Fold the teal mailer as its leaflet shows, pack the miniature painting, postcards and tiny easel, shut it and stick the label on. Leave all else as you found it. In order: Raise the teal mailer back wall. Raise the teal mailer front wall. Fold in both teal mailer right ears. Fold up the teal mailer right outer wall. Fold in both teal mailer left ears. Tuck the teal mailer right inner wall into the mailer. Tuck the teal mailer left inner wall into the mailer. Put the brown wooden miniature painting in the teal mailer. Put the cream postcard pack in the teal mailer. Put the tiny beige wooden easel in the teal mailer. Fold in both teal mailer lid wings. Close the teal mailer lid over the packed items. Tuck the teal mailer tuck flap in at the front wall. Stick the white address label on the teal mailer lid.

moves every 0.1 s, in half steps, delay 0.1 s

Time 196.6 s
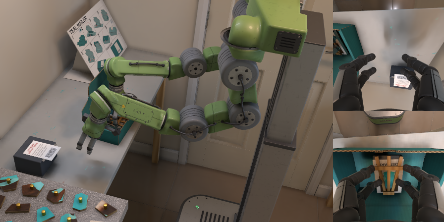C537 R463772590500600500470500404061t519463646i518540646m482524645r482477644e540706602 L444753529475594523469514406059t519537647i518462647m482463647r482538646e535713515

Rt500513498i500481497m500500501r500501501
Rt500509499i500486498r500500501
Rt500503499i500495499m500500501r500500501
Rt500499500i500501500m500501500r500499500
Rt500499500i500501500m500502500
Rt500499500i500502500m500503500r500497500
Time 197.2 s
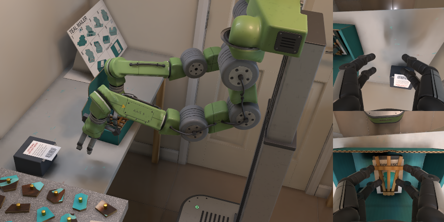C537 R463773590499600500470500404063t519462646i518541646m482524645r482477644e540706602 L444753529475594523469514406059t519537647i518462647m482463647r482538646e535713515

Rt500498500i500502500m500504500r500496500
Rt500496500i500504500m500508501r500491501
Rm500516502r500484502
Rt500499500i500501500m500516502
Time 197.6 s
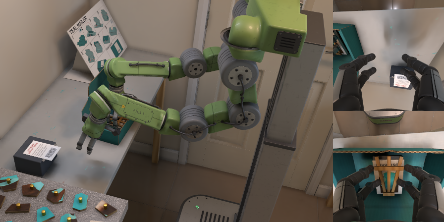C537 R463773590500600500470500404070t519458647i518544646m482530645r482471644e540706602 L444753529475594523469514406059t519537647i518462647m482463647r482538646e535713515

R502498499t500502500i500498500m500509501r500491501
Rt500499500i500501500m500507501r500494501
Rt500495500i500504500m500506500r500493501
Ri500503500
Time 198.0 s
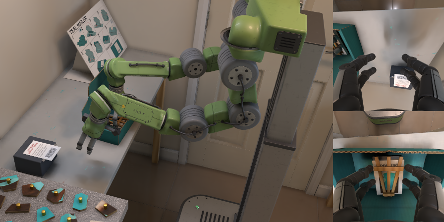C537 R463773590500600500470500404070t519459647i518544646m482542646r482459646e540706602 L444753529475594523469514406059t519537647i518462647m482463647r482538646e535713515

Rm500503500r500496500
hold
hold
R502488501 L503496503499504502500
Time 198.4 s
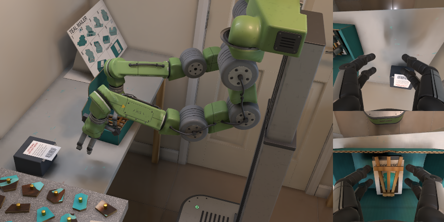C537 R463773590500600500470500404078t519453647i518547646m482547647r482453647e540706602 L444753529475594523469514406059t519537647i518462647m482463647r482538646e535713515

R502474501 L507494509499508504500m500501500
R500460500 L508492514498512507500t500496500i500506500m500506500r500494500
R501452502t500501500i500499500m500499500r500501500 L510490520496516509500t500498500i500502500m500502500r500498500
R504450507501496504500 L513490523493520512500t500497500i500504500m500504500r500496500
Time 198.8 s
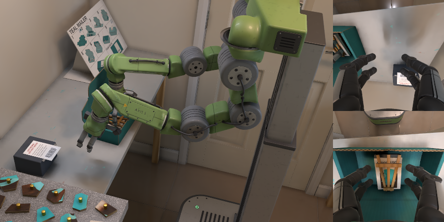C537 R463765590500600500470500404077t519453647i518547646m482547647r482453647e540703602 L445752532472593523460511409054t519535647i518465647m482466647r482535646e537714515

R509452518502492508500t500503500i500497500m500497500r500503500 L513488525493522512500t500492498i500511498m500511498r500489498
R518452541502486516500t500504500i500495500m500495500r500505500 L514486527493524512500t500498500i500503500m500503500r500497500
R528452565503478526500i500494500m500495500r500505500 L513486525494522514500t500493499i500510498m500510498r500491499
R534456578506472529500i500498500m500498500r500502500 L513488523493520512500t500501501i500497501m500497501r500503501
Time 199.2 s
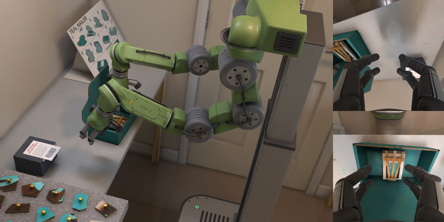C537 R465756596490600501478499402071t519457647i518544646m482544647r482457647e545704604 L447749537468592523446502416044t519531646i518471646m482471646r482529646e540715516

R537462579509472531500t500506500i500495500m500494500r500505500 L512488522494516510500i500498501m500498501r500501501
R535468582511472532500t500510500i500495500m500495500r500505500 L509492518494514510500t500502501r500503501
R533474580512474530500t500507500i500492500m500493500r500507500 L508494514496514507500
R528480569513478525500t500505500i500495500m500495500 L505494511498510507500t500499500
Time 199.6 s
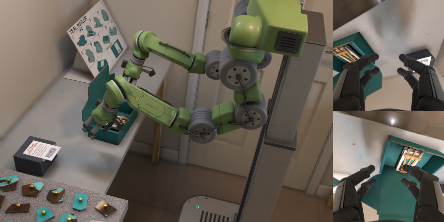C537 R472748613466594503500503400058t519464647i518538646m482538647r482462647e564711610 L449748541463590523436494423045t519531647i518470647m482470647r482530647e544717517

R520486550512484520500t500505500i500495500m500495500r500505500 L505496509497508505500
R512492528507492510500i500495500m500495500r500505500
Rt500501500i500498500m500498500r500503500
R502500499t500505499i500491499m500491499r500509499
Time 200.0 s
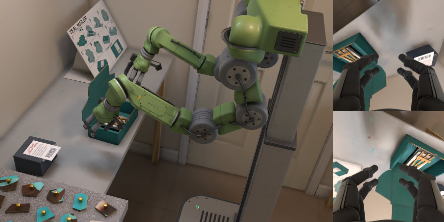C537 R475745623455589504509509401046t519470647i518532647m482533647r482467647e575716611 L450747542462590524433491427044t519530647i518470647m482470647r482530647e545718517

Rt499500500i500498500m500498500r500502500
Rt500504499i500494499m500494499r500506499 L502498499
Rt500498500i500502500m500502500r500498500
L502496499
R503498497 L502496499
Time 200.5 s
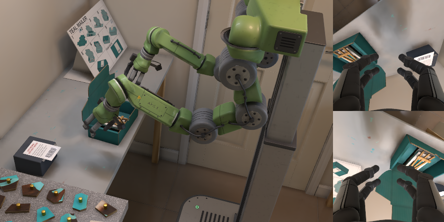C537 R475746623455589505509509401039t519472646i518527646m482528646r482473646e575716611 L450747542462590524433491427044t519530647i518470647m482470647r482530647e545718517

hold
hold
hold
R501500502
R499500504500498500500 L503498503 B499503498
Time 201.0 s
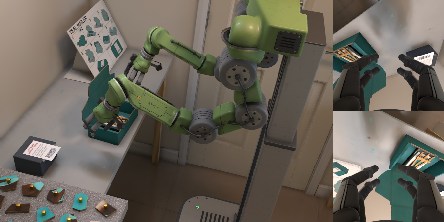C537 R475746622455589505509509401044t519470646i518530646m482530646r482470646e575716611 L450747542462590524433491427044t519530647i518470647m482470647r482530647e545718517

R496498507 L502498506500498500500 B497506496
R493498506500498500500 L501498504500496500500 B496509494
R491496507501496502500 L501500504 B496511492
R490496509501496502500 L500500506501498502500 B495513491
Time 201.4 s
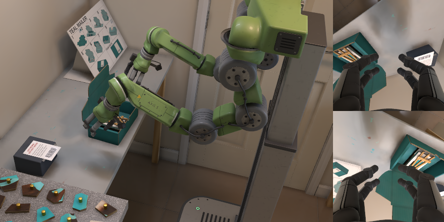C537 R475746623455589504509509401044t519470646i518530646m482530646r482470646e575716609 L450746543462590523433491426044t519530647i518470647m482470647r482530647e545717516

R489500512500496500500 L498500507501496502500 B495513491
R491500511 L500498508500496500500 B495512492
R493498511500498500500 L500498508 B495510493
R495500510500498500500 L501498508500498500500 B496508494
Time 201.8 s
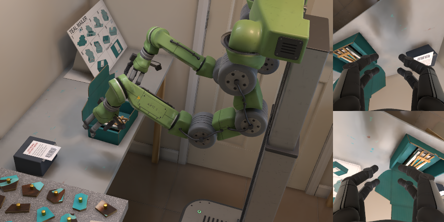C537 R475746622455589504509509401044t519470646i518530646m482530646r482470646e574715604 L450747542462589524433491427044t519530647i518470647m482470647r482530647e544717511

R498498507 B498506496
hold
R501500502
hold
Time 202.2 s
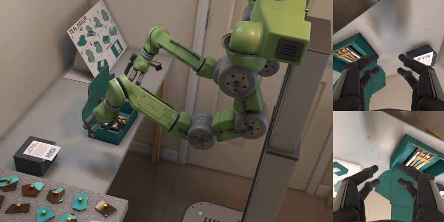C537 R475746622455589504509509401044t519470646i518530646m482530646r482470646e574715603 L450747542462589524433491427044t519530647i518470647m482470647r482530647e543717510

hold
L503498501
hold
hold
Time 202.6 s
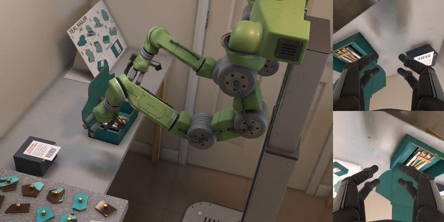C537 R475746623455589504509509401044t519470646i518530646m482530646r482470646e574715603 L450747543462589524433491427044t519530647i518470647m482470647r482530647e543717510

hold
hold
R501488504503494495500 L503486508495506497500
R500474506503484491500 L502472518490516495500
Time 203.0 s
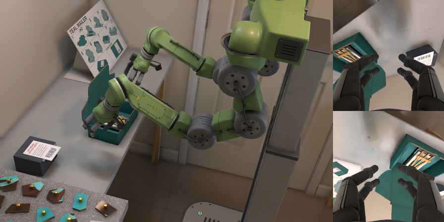C537 R475746622456590504509509401044t519470646i518530646m482530646r482470646e574715603 L450747542463590524432491427044t519530647i518470647m482470647r482530647e543717510

R499460509506474487500 L502458531487526494500
R497452511509466482500 L502450537484534491500
R496452512509462482500 L501448540482538491500
R494458513509460484500 L497454537483540493500
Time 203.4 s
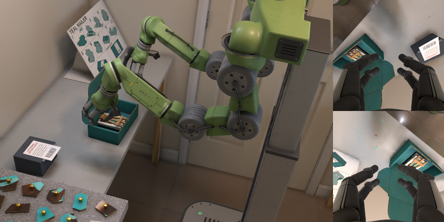C537 R474737625465594501531512406044t519470646i518530646m482530646r482470646e566709606 L450737549472594521418488444044t519530647i518470647m482470647r482530647e536711513

R491470509509458489500 L494470532487540498500
R487482506510458492500 L489482525490542501500
R480492504510458499500 L483492518491542505500
R472498503509456501500 L477496518494542506500
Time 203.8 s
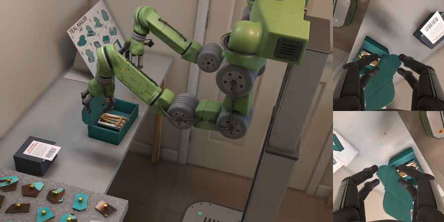C537 R471732627473596498560515422044t519470646i518530646m482530646r482470646e558703609 L448732556479596518405485473044t519530647i518470647m482470647r482530647e527704519

R466500505507456502500 L470500518496542506500
R462500506508456504500 L466500518496540508500
R458500506508456504500 L464500518496540508500
R460500505506458504500 L465498516498540507500
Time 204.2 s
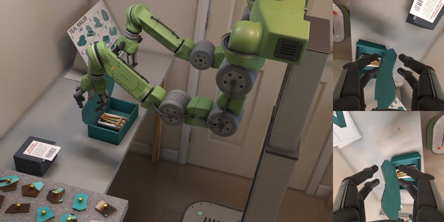C537 R463732628473596494582520447044t519470646i518530646m482530646r482470646e550702611 L440732560481596521402480505044t519530647i518470647m482470647r482530647e520703521

R468498504504468505500 L474498511498532507500
R480498503504478505500 L484498508500520506500
R492496501503488503500 L493498504501510504500
hold
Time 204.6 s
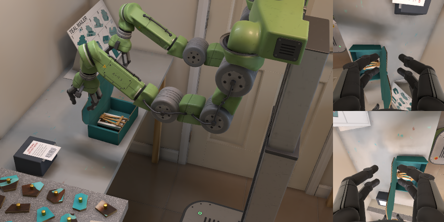C537 R456732629472596491591523467044t519470646i518530646m482530646r482470646e544700614 L435732563482596524406476525044t519530647i518470647m482470647r482530647e514702523

hold
hold
R503506497500504500500 L501506502i500501500r500499500
R504512494500508500500t500504499i500494499m500494499r500506499 L501512502t500498500i500502500m500502500r500498500
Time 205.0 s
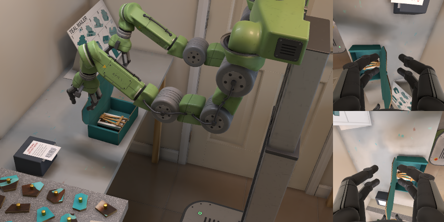C537 R456732629472596491591524467044t519470646i518530646m482530646r482470646e543700614 L435732563482595524407476526044t519530647i518470647m482470647r482530647e513702523

R504518494501510502500t500501500i500499500m500498500r500502500 L501518502t500496499i500506499m500507499r500494499
R504522494501508502500t500504500i500493499m500493499r500507499 L503522503t500498500i500502500m500503500r500498500
R504528492500504500500t500512497i500483495m500483495r500517495 L505526503t500496499i500506499m500506499r500494499
R502528493t500503501i500497501m500497501r500503501 L504528505t500490497i500514496m500514496r500486496
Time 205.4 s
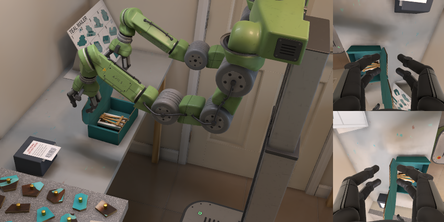C537 R457737627471595493589524462036t519473646i518525645m482525646r482475646e545703612 L435737564482595524406476526038t519527646i518474646m482474646r482526646e514704523

R500530494t500500501i500500501m500500501r500501501 L504532505t500496500i500503500m500502500r500497500
R500532494t500504500i500495500m500494500r500506500 L504530505t500496500i500507499m500507499r500494499
R501522496t500501501i500500501m500500501r500500501 L505522503t500503502i500497502m500498502r500503502
R503514497t500502500i500497500m500497500r500503500 L504512501t500501501i500500501r500501501
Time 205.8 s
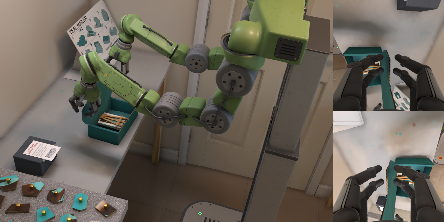C537 R457744626471596493589524462022t519480646i518518645m482518645r482483645e546706611 L435744565482595524406476526024t519521645i518481645m482482645r482519645e515707523

Rt500511497i500486495m500486495r500514495 L504506501t500491497i500512496m500512496r500488496
Rt500502500i500498500m500497500r500502500 Lt500499501i500500501m500499501r500500501
Rt500499501i500504502m500504502r500495502 Lt500497499i500505499m500505499r500495499
Rt500498502i500505503m500505503r500493503 Lt500492498i500512496m500512496r500489497
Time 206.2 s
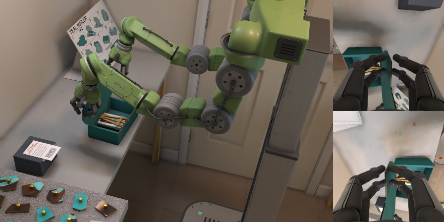C537 R457745626471595493589524462011t519485645i518511644m482511644r482489644e547707611 L435745565482595524407476526016t519518646i518486645m482486645r482515645e516708523

Rt500501500i500500501m500499500r500501500 Lt500497501i500500501m500500501r500500501
Rt500509497i500487495m500486495r500515495 Lt500497500i500504499m500504499r500496499
Rt500502499i500498499m500498499r500503499 Lt500492497i500511495m500512495r500488495
Rt500507498i500491497m500491497r500509497 Lt500500501i500498502m500499502r500502502
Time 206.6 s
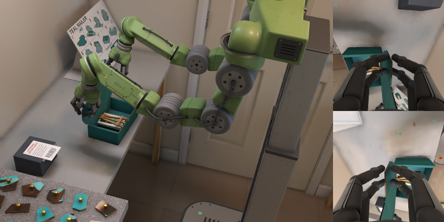C537 R457745626471595493589524462006t519487645i518510644m482509644r482491644e546707611 L435745565482595524406476526007t519513645i518490644m482490644r482510644e516708523

Rt500512495i500485493m500484492r500515492 Lt500499502i500494503m500494503r500506503
Rt500520490i500473485m500473484r500527484 Lt500497499i500504499m500506498r500494498
Rr500526484 Lt500485493i500522490m500522489r500477489
L502498499t500483492i500526487m500526486r500474487
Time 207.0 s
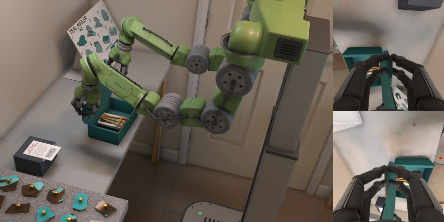C537 R457745626471595493589524462000t519492644i518505642m482506643r482493643e546707611 L435745565482595524406476526001t519510645i518492644m482492645r482509644e516708523

R502498499i500478487m500476486 Lt500481489i500527483m500529482r500471483
Rr500525485 Lt500481489i500526484
Lm500528483
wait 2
R504498499500508500500 L504498499500492500500
R505498496499516498500 L506498498499484498500
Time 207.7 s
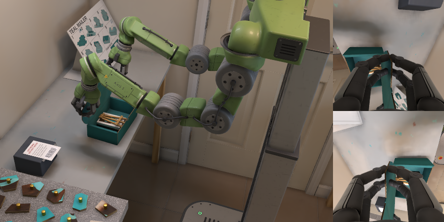C537 R457745626471595493589524461000t519492643i518505642m482506643r482493643e547707611 L435745565482595524406476525000t519508644i518495644m482494644r482507644e516708523

R509498495499524496500 L510498499499476496500
R511498494496532495500 L512496498499468496500
R510498492496536495500 L513496500498464494500
R510498492496538495500 L513498500498462494500
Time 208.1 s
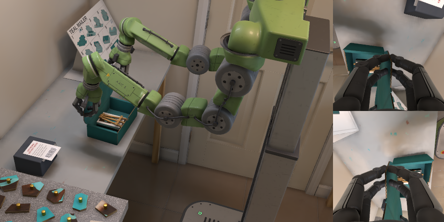C537 R458745625473596496582521447000t519492644i518505642m482506643r482493643e547707610 L437745565481596520403478509000t519508644i518495644m482494644r482507644e517708524

R509500491496542495500 L513498502500458494500
R511498488496546495500 L516498503500454494500
R511498488496548495500 L516498503500452494500
R510498486494548496500 L516498505500450494500
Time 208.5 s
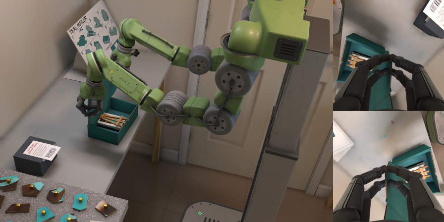C537 R460745624476597502562517423000t519492644i518505642m482506643r482493643e548705608 L439745565480597513404483479000t519508644i518495644m482494644r482507644e519706525

R508498487494550496500 L515498506502450493500
R506498485493550498500 L513496506504452494500
R504496486493548498500 L511498509504452494500
R502496487491548499500 L512498511506452492500
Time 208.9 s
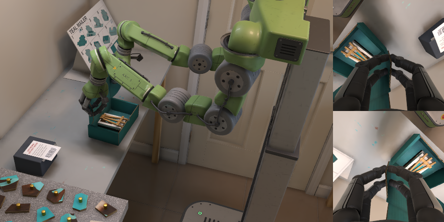C537 R461745621480598506530512405000t519492644i518505642m482506643r482493643e548703606 L442745566481598508417488445000t519508644i518495644m482494644r482507644e520704527

R501498485491548499500 L512498511506452494500
R503498484491548499500 L512496511505452496500
R503498484492546503500 L512498511506454498500
R503498484495544504500 L509498509508456499500
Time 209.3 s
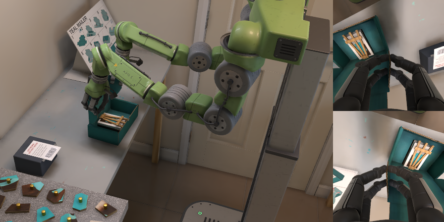C537 R461745618484599506495506400000t519492643i518505643m482506643r482493643e546700605 L444745568483598505442494419000t519508644i518495644m482494644r482507644e520702528

R504500486496540506500 L511498509508460499500
R504500486496536508500 L511500507507464502500e509506501
R505502490497528509500 L512502504506472504500e514514497
R508502491499518511500e508506497 L511500503507482508500e519518494
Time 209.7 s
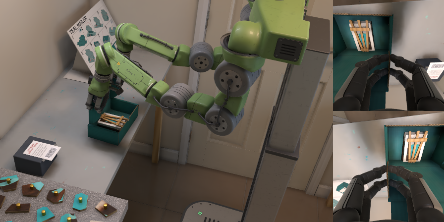C537 R462745615483598508465501406000t519492643i518505643m482506643r482493643e548700603 L446745570481598504469498405000t519508644i518495644m482494645r482506644e522702529

R514504491503512516500 L516502499509488514500
R522508491506506523500 L522508495509494520500
R528514489509504528500 L527512493509496527500
R528514489510502530500 L529512492510498530500
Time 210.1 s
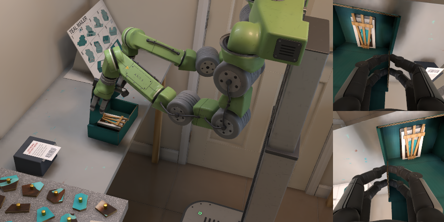C537 R464746614472595512455498411000t519492643i518505643m482506643r482493643e556705601 L448747570471595508479502402000t519508644i518495644m482494645r482506644e530708525

R526516489510500530500 L527516493511500532500
R525520492513500532500m500475484 L525518492511500532500
R523524492515500531500 L523522492509500533500
R523524492515498531500 L523524492509502533500
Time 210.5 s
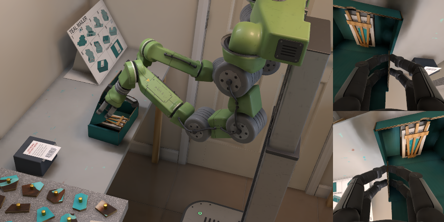C537 R468749612452585520455495411000t519492643i518505643m482506643r482493643e574714599 L453749568450585514480505402000t519508644i518495644m482494645r482506644e545718517

R523526492515498531500 L523524492507504534500t500482490m500529481r500473483
R522526495516496530500 L520524491506504532500
R518526498520492527500 L516524492503506533500
R518526498521490525500 L514524491500510532500
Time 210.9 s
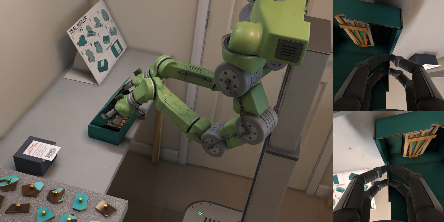C537 R472754611434570527457495410000t519492643i518505643m482506643r482493643e590721599 L457754567431570520477505403000t519508644i518495644m482494645r482506644e559725507

R515522499520490521500 L512520492498510526500
R510516499515492514500 L509514495498506520500
R506510500509496508500 L506508498499502511500
L502502499499502504500
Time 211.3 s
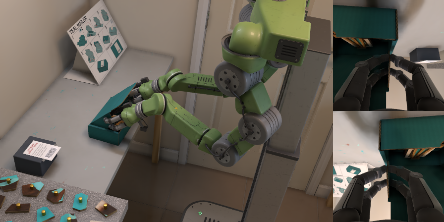C537 R475758611423556531464501407000t519492643i518505643m482506643r482493643e600725600 L459758565421556524470499404000t519508644i518495644m482494645r482507644e567728500

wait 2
Lt500487493i500521488m500523487r500479488
Lt500495498i500507497m500508496r500492497
Lt500501500i500499500m500499500r500501500
Lt500501500m500499500
Lt500501500i500498500m500499500r500501500
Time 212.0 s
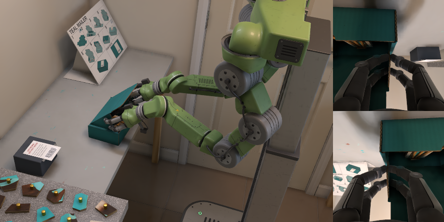C537 R475758611422555531464502407000t519492643i518505643m482506643r482493643e600725600 L459758565420554525470498405000t519510645i518493645m482492645r482508645e568728500

Lt500501500i500498500m500498500r500501500
Lt500506500i500492500m500492500r500506500
Lt500509501i500491501m500491501r500509501
Li500491502m500492501
Lt500503501
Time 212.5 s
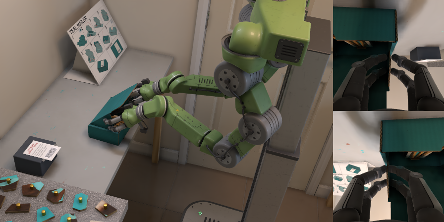C537 R475758611422555531464502407000t519492643i518505643m482506643r482493643e600725600 L459758565420554525470498405012t519515645i518487645m482486645r482513645e568728500

Lt500503501i500494501m500495501r500505501
Lt500504501i500494501m500494501r500506501
L503500497499500503500
L509500495t500503500i500497500
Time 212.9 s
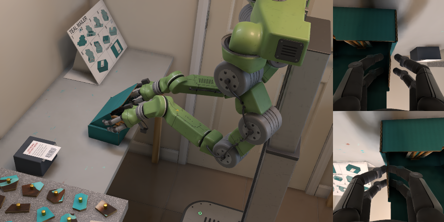C537 R475758611422555531464502407000t519492643i518505643m482506643r482493643e600725600 L459758565420554524470498405025t519521646i518480646m482480647r482520646e568728500

L519500494496500499500
L534496489489496491500
L547492484482494485500
L547488484480492479500
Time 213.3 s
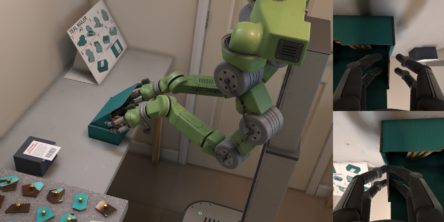C537 R475758611422555531464502407000t519492643i518505643m482506643r482493643e600725600 L463758564420557521471494405031t519524646i518477647m482477647r482523647e569727498

L537488485479492475500
L515488480482496470500
L492488471485498467500
Rt500515492m500474483r500524486 L473484452486500465500
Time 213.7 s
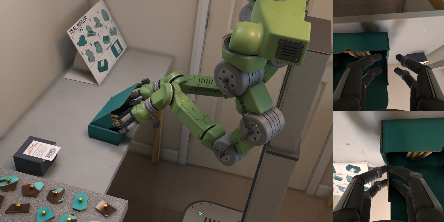C537 R475758611422554531464502407000t519492643i518505643m482506643r482493643e600725600 L471756560431572509473485405031t519524646i518477646m482477647r482523647e567724500

L464484436485502463500
L461484439487504466500
L464482455491506472500
L463480483501510477500
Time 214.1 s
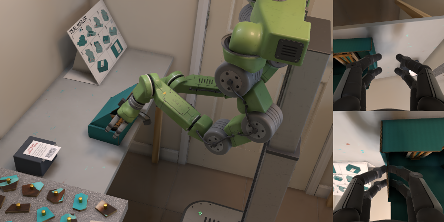C537 R475758611422555531464502407000t519492643i518505643m482506643r482493643e600725600 L464754548452588502467484407031t519524646i518477646m482477647r482523647e557720508

L460478507512514479500t500498500i500501500m500501500r500499500
L452478520525518481500t500496499i500506498m500507498r500494498
L446476527538520481500t500498500i500502500m500503500r500498500
L447478530544520481500t500497499i500505499m500506498r500495499
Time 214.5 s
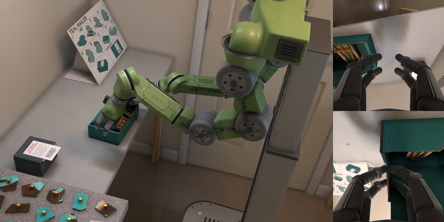C537 R475758611422555531464502407000t519492643i518505643m482506643r482493643e600725600 L455750548468594513456498410028t519522646i518478646m482478647r482522646e543714512

L456484533544520481500t500492498i500511497m500512496r500488497
L474490542540520482500t500499500i500501500m500502500r500499500
L490494554534520482500t500495499i500507498m500506498r500493498
L506496574528518482500t500504501i500494502m500492502r500506502
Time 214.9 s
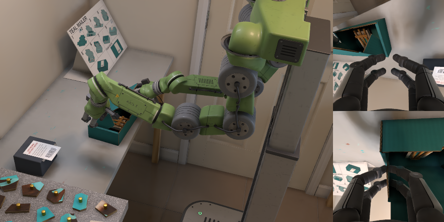C537 R475758611422555531464502407000t519492643i518505643m482506643r482493643e601725600 L446746557486588546445532423014t519516645i518486644m482488644r482513644e528709512

L516496592523518482500t500502501i500496502m500494502
L521498601519516481500
L520498597516514484500
L519502576513510487500
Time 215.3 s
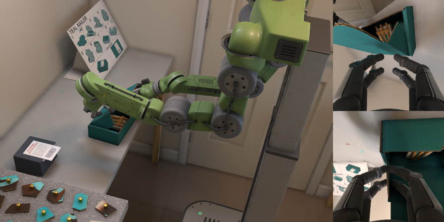C537 R475758611422555531464502407000t519492643i518505643m482506643r482493643e601725600 L449745578508578562442554440022t519519646i518482646m482481646r482519646e517705519

L516506547508506493500
L515510520
L518510503502500499500
hold
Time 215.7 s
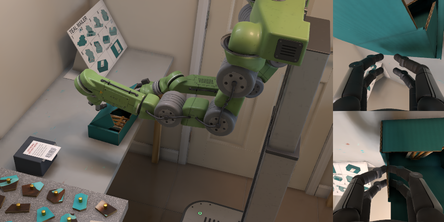C537 R475758611422555531464502407000t519492643i518505643m482506643r482493643e601725600 L452746587514574565442560445022t519519646i518481647m482481647r482519646e516705521

hold
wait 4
L502500499
hold
hold
